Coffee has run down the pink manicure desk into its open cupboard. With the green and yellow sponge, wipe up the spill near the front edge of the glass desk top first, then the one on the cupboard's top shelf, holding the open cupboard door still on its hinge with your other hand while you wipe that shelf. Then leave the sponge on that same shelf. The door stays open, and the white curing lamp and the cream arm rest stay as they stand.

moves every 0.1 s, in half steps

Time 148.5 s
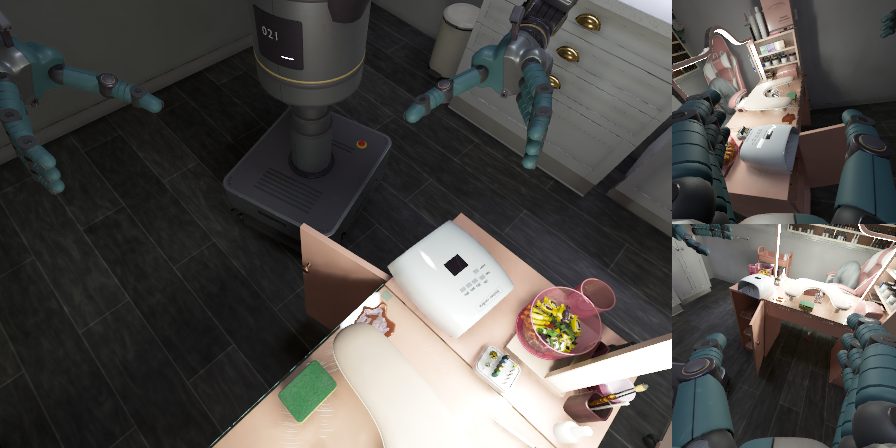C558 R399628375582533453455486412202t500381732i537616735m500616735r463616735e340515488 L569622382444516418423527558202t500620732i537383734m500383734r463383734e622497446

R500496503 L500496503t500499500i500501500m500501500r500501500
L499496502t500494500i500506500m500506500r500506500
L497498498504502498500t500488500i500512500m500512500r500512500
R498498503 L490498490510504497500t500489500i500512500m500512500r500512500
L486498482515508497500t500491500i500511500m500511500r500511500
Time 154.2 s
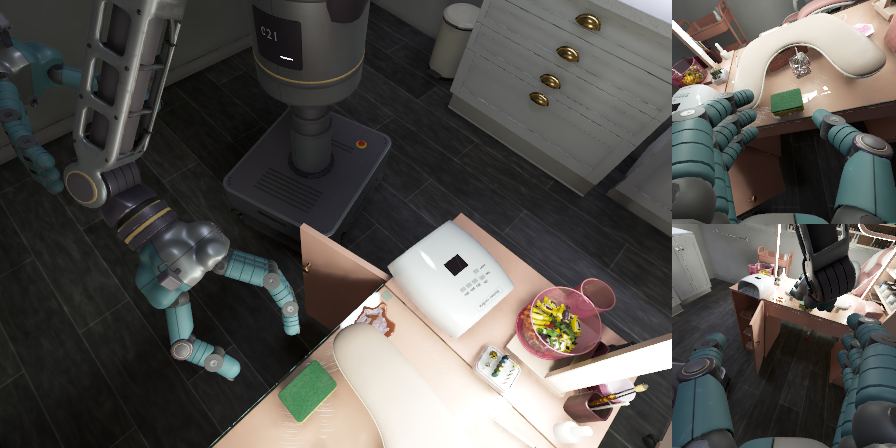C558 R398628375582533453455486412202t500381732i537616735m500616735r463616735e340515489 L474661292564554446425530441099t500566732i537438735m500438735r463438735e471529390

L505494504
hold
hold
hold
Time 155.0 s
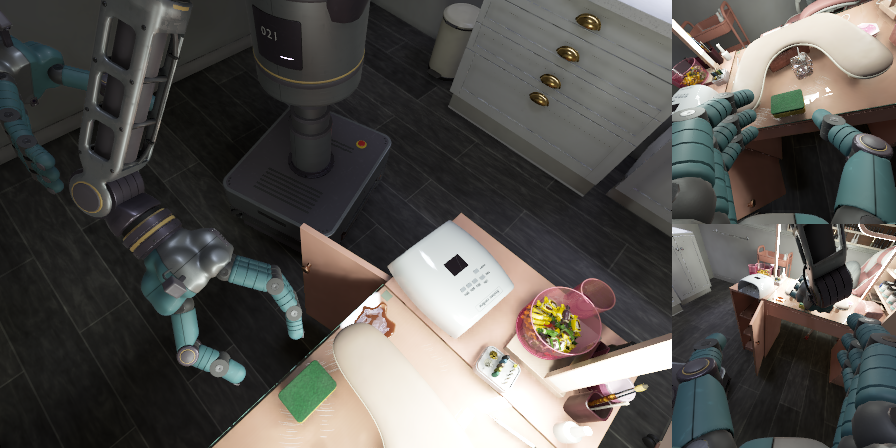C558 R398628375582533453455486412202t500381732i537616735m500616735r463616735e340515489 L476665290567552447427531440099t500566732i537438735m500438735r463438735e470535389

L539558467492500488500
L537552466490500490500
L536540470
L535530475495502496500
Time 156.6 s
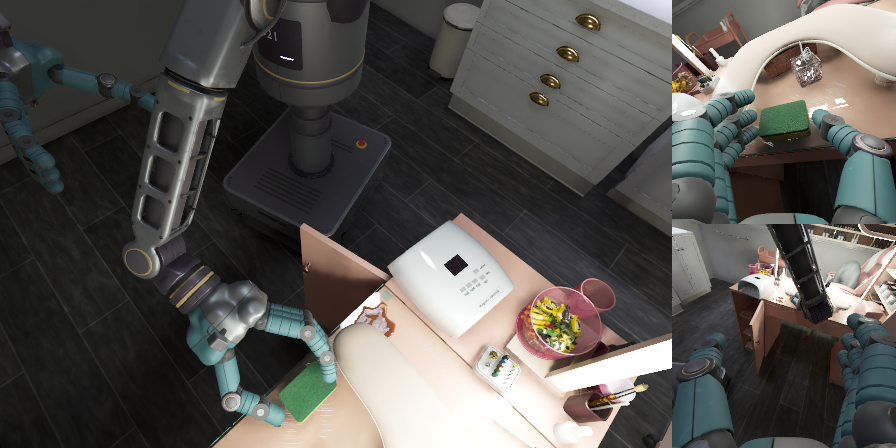C558 R398628375582533453455486412202t500381732i537616735m500616735r463616735e340515489 L491683276571543445431534437094t500563732i537441735m500441735r463441735e473562386

L504498498t500488500i500512500m500512500r500512500
L502496501504504498500t500488500i500505500m500505500r500511500
Lt500496499i500502499m500502499r500503499
L502498501504504498500t500492498i500504499m500504499r500505499
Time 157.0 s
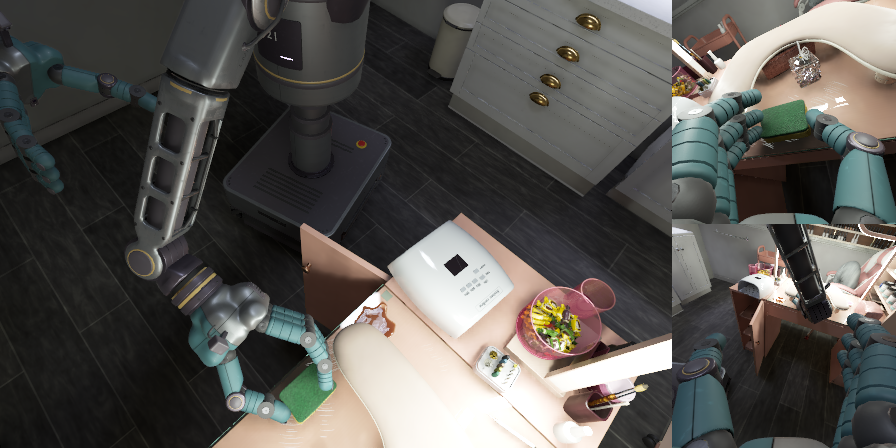C558 R398628375582533453455486412202t500381732i537616735m500616735r463616735e340515489 L492683275571544444430536439073t500553732i537451735m500451735r463449735e474561386

L502498501505502497500t500489498i500507499m500507499r500507499
L502496501505502497500
Lr500508499
Lt500492499i500504500m500504500r500509499
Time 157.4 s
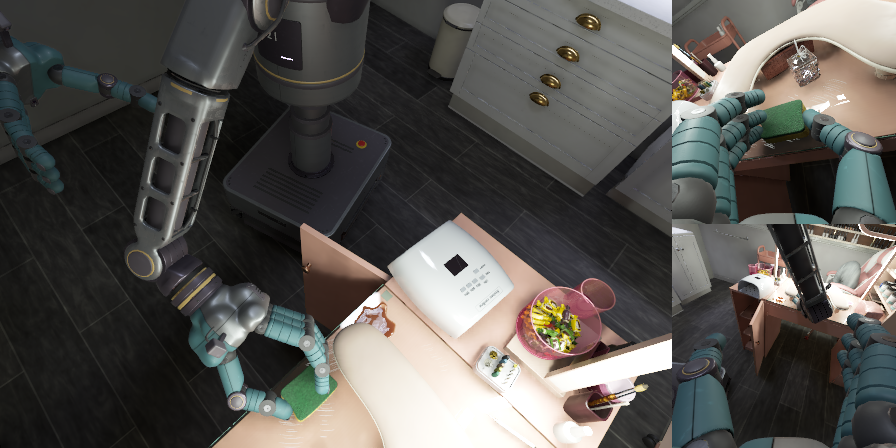C558 R398628375582533453455486412202t500381732i537616735m500616735r463616735e340515489 L492683275571544445430540441061t500546731i537457734m500457734r463451735e474562386

Lt500494499
Lt500496499r500507499
L500496503t500498500
L498492506t500499500i500499500m500499500
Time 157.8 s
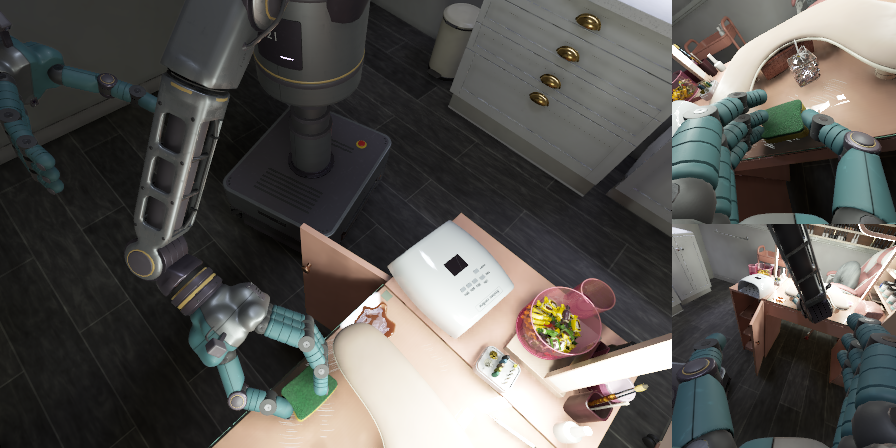C558 R398628375582533453455486412202t500381732i537616735m500616735r463616735e340515489 L492683275571544445429539441056t500545731i537460734m500460734r463453735e474561386

L491488511i500499501m500499501r500505500
L482480519t500499500
L475472531502500501500t500499500
L470466545503500505500
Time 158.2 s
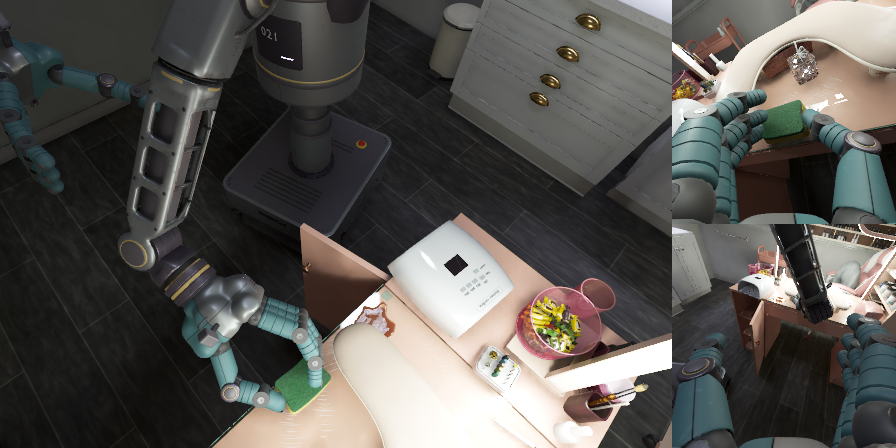C558 R398628375582533453455486412202t500381732i537616735m500616735r463616735e340515489 L488680279570544444429539442059t500546732i537459735m500459735r463453735e472556386

L467466558507500508500t500499500
L475470570508500509500
L490476577508500509500i500499500m500499500r500504499e499430507
L518484578506500505500e500438510
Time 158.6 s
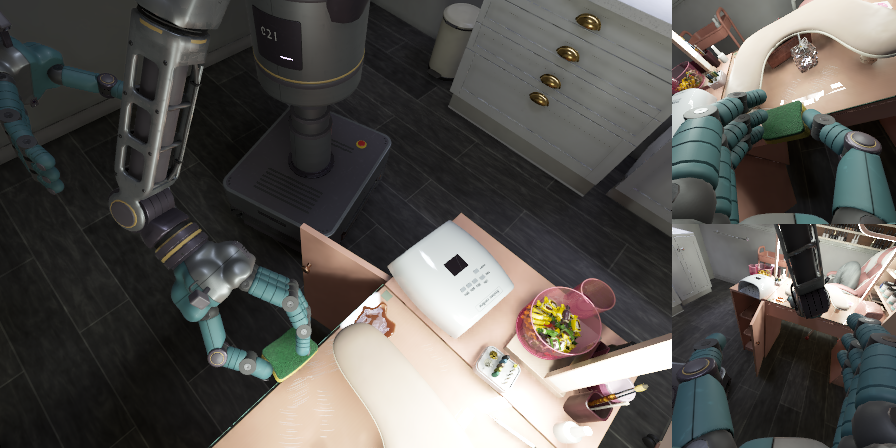C558 R398628375582533454455486412202t500381732i537616735m500616735r463616735e340515489 L483675293566551444425537445060t500548732i537459735m500459735r463453735e471538388

L543490578e505452507
L564496577502498497500
L575498572499498494500
L581502569498498493500
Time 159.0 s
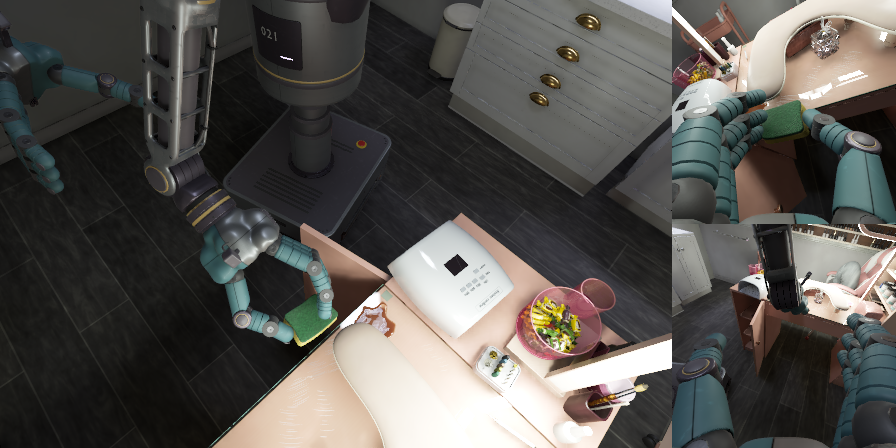C558 R398628375582533454455486412202t500381732i537616735m500616735r463616735e340515489 L494674309564551443424537447061t500548732i537458735m500458735r463453735e472527390

L580504563498498493500t500499500
L570504550498498496500
L560506534500498497500
L542506518
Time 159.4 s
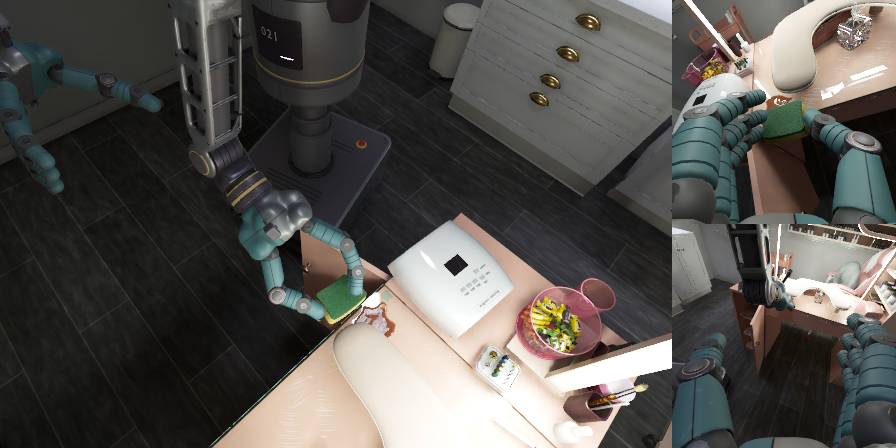C558 R398628375582533453455486412202t500381732i537616735m500616735r463616735e340515489 L508675319564549441424537447062t500548732i537458735m500458735r463453735e474524390

L528504507
L513500503
hold
L502498501
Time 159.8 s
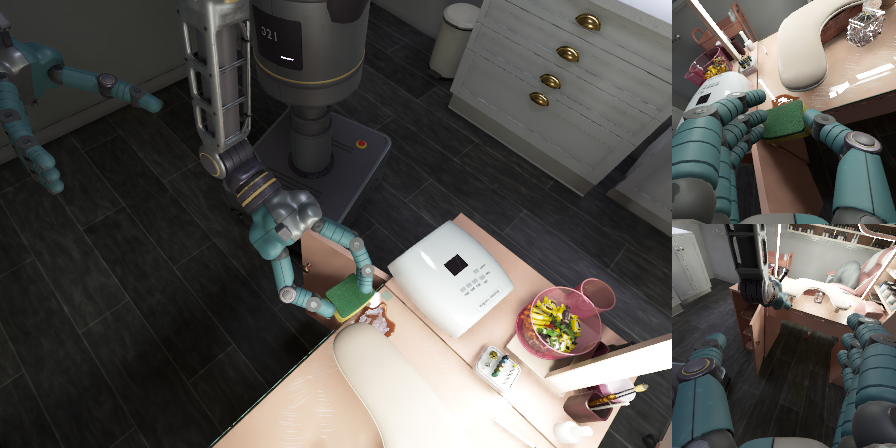C558 R398628375582533453455486412202t500381732i537616735m500616735r463616735e340515489 L511676320565549442424538447062t500549733i537458735m500458735r463453735e475525389

L502498501
hold
hold
hold
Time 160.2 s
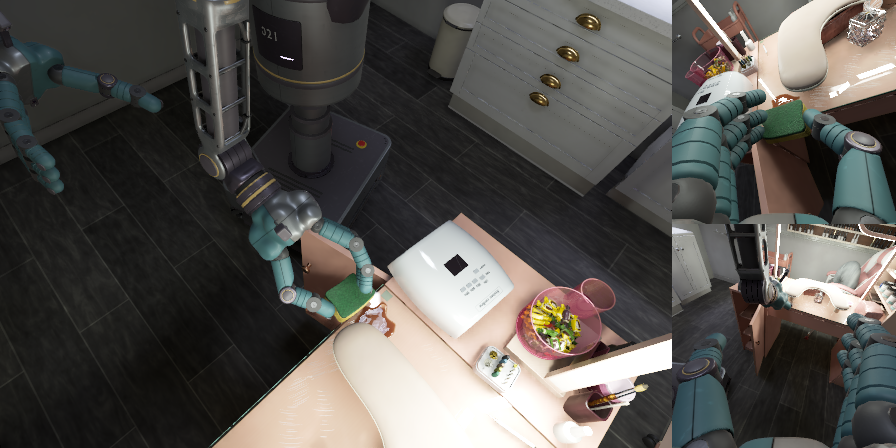C558 R398628375582533453455486412202t500381732i537616735m500616735r463616735e340515489 L511676320566549442425538446062t500549733i537458735m500458735r463453735e475525389

hold
hold
hold
Rt500505500i500495500m500495500r500495500 L511502496
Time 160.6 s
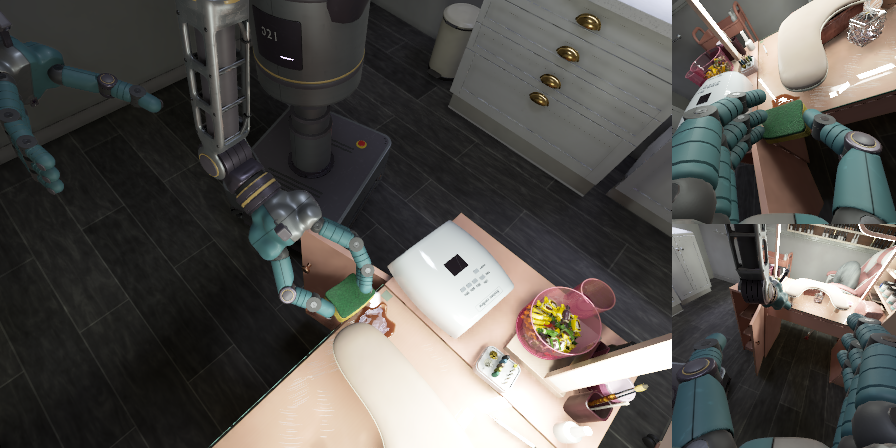C558 R398628375582533453455486412202t500381732i537616735m500616735r463616735e340515489 L511676320566549442425538446062t500549733i537458735m500458735r463453735e475525389

Rt500511500i500489500m500489500r500489500 L525510491
Rt500511500i500489500m500489500r500489500 L540520485500502500500
Rt500509499i500489499m500489499r500489499 L546528483500502500500
Rt500507499i500489499m500489499r500489499 L544526486
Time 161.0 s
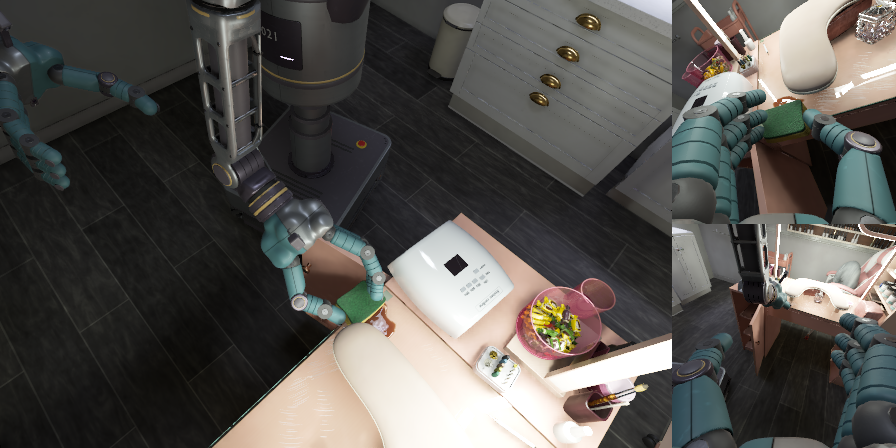C558 R398628375582533453455486412182t500393732i537603735m500603735r463603735e340515489 L518681317566548442425539447062t500549733i537458735m500458735r463453735e478529386

R503498502t500506500i500489500m500489500r500489500 L537520489
R503498502t500507500i500488500m500488500r500488500 L537508489
Rt500508500i500487500m500487500r500487500 L541502484
R503498500t500508500i500488500m500488500r500488500 L541500477
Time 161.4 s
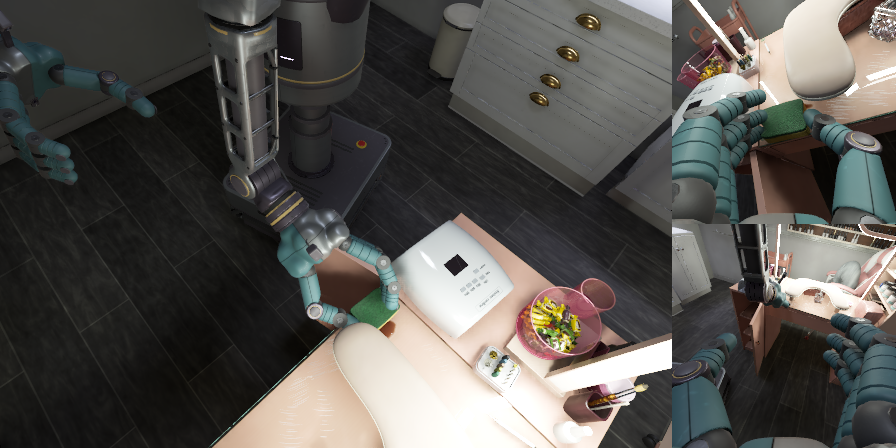C558 R398628375582533453455486412158t500401732i537587734m500587734r463587734e340515489 L526683314566548442425538447062t500548732i537458735m500458735r463453735e481532384

Rt500509499i500488500m500488500r500488500 L540500473
Rt500509499i500488500m500488500r500488500 L532498469
R503498502t500510500i500495500m500495500r500495500 L518498474
R503498502t500511500i500495500m500495500r500495500 L487500494
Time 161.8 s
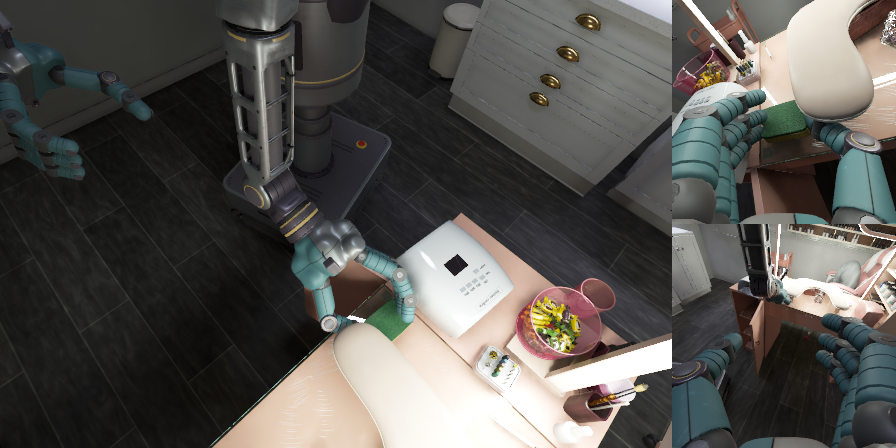C558 R399629375582533453455486412134t500412732i537574734m500574734r463574734e340515488 L532683308566549442425538447062t500548732i537458735m500458735r463453735e485532382

Rt500512500 L459500516
R502498501t500512500i500497500m500497500r500497500 L442498515
R502500501t500502500i500497500m500497500r500497500 L446498501
Rt500507500i500494500m500494500r500494500 L459500493
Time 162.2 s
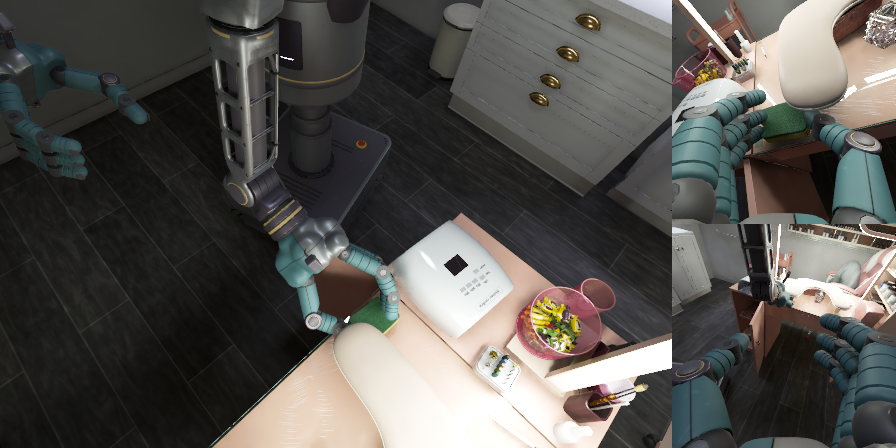C558 R399629375582533453455486412119t500424732i537571734m500571734r463571734e340516488 L523683309566548442425538447061t500548732i537458735m500458735r463453735e481533384

R503498502t500502500i500499500m500499500r500499500 L474500500
R503498502t500505500i500498500m500498500r500498500 L489498520
R503498502502500501500t500501500i500502500m500502500r500502500 L497498536
R503498502i500502500m500502500r500502500 L513500538
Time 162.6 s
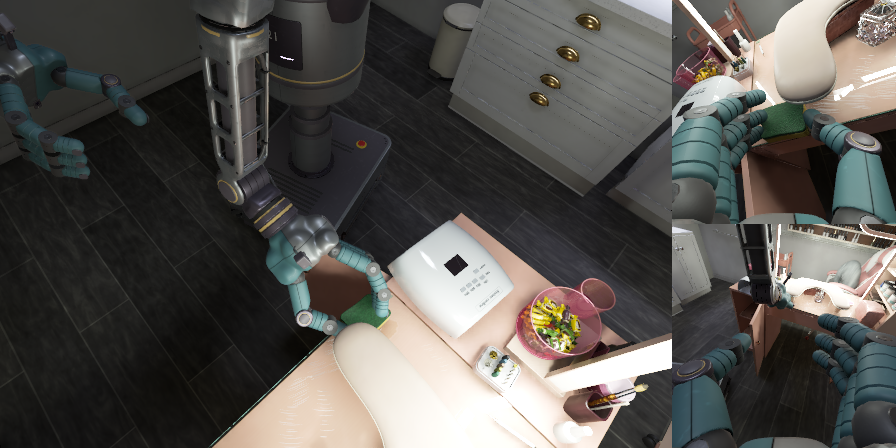C558 R399629375582533453455487412113t500427732i537568734m500568734r463568734e340516488 L520683312566548442425538447062t500548732i537458735m500458735r463453735e479532385

L527500527
R504498501 L539500508
L543500491
R503498500 L543498478
